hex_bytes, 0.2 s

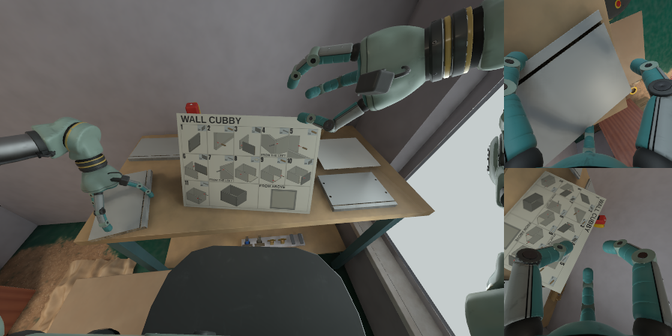R 94 122 298, -68 52 51, -1 -71 71, 50, tips 0 -33 146, 29 17 147, -29 17 147. L -414 465 279, 9 95 -31, 24 -32 -92, 142, tips 0 73 146, 80 -45 139, -80 -43 140. Base. Head 1 45. Camera 1299, 0 71 71, 100 0 0

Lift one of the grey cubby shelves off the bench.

800800800800800800A5F80080080080080080080080080084A80276B8008008000498008008007FF7F2800800800800800800800800800
